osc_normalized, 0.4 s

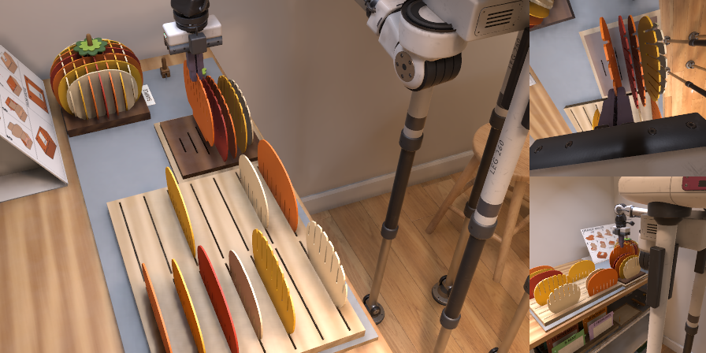R 654 -223 222, 0 0 -100, -100 -1 0, 2. Base. Camera 926 901 1016, -26 -68 -69, -94 35 1

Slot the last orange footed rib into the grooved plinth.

[-0.006, -0.008, -0.112, 0.000, 0.000, 0.000, 1.00, 0.000, 0.000, 0.000]
